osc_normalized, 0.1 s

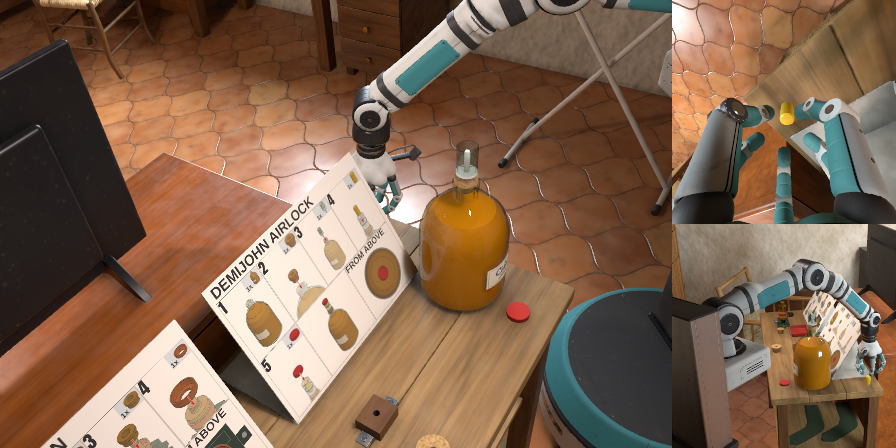R 729 -178 75, 6 -2 -100, 73 68 3, 51, tips 0 -32 147, 32 -10 147, 20 28 146, -20 27 147, -32 -11 147. Base. Camera 887 903 1033, -5 -73 -68, -98 16 -10

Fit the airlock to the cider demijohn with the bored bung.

[0.001, 0.006, -0.053, 0.000, 0.000, 0.000, 0.62, 0.000, 0.021, 0.000, -0.018, 0.009, 0.001, -0.015, -0.019, 0.000, 0.012, -0.019, 0.000, 0.018, 0.006, 0.000, 0.000, 0.000, 0.000]
